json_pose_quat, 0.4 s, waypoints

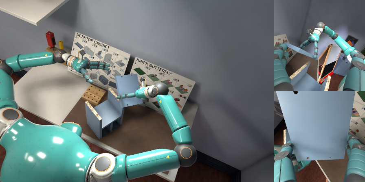R 465 -165 317, 14 61 -78, 75 -58 -32, 126, tips 0 -78 144, 12 75 146, -12 75 145. L 424 -2 443, -1 -100 0, -94 1 33, 126, tips 0 89 137, 12 -88 138, -12 -88 138. Base. Camera -187 -340 1284, 58 13 -80, 39 -91 13
{"right": {"position": [0.465, -0.165, 0.317], "rotation": [0.267, -0.867, -0.374, -0.195], "gripper": 0.126, "thumb": [0.000, -0.078, 0.144], "index": [0.012, 0.075, 0.146], "middle": [-0.012, 0.075, 0.145]}, "left": {"position": [0.424, -0.002, 0.443], "rotation": [0.579, 0.575, -0.413, 0.404], "gripper": 0.126, "thumb": [0.000, 0.089, 0.137], "index": [0.012, -0.088, 0.138], "middle": [-0.012, -0.088, 0.138]}, "base": [0.000, 0.000, 0.000]}

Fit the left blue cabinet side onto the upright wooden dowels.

{"right": {"position": [0.436, -0.101, 0.361], "rotation": [0.456, -0.726, -0.400, -0.323], "gripper": 0.121, "thumb": [0.000, -0.032, 0.152], "index": [0.012, 0.039, 0.153], "middle": [-0.012, 0.040, 0.153]}, "left": {"index": [0.012, -0.088, 0.137], "middle": [-0.012, -0.088, 0.137]}}
